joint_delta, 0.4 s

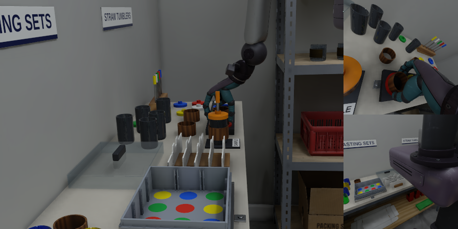R joints 48 75 3 99 -21 -30 -1, 434 -305 49, 0 0 -100, 90 -44 0, 57, tips 14 9 124, 23 81 125, 6 81 125, -10 43 56, -22 42 51. Torso joints 898. Base. Camera 365 945 385, 17 -95 -25, -99 -16 -5

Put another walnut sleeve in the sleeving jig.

R507395514571480537509526t501489500i500515500m500515500r500497505l501497507 B500500500
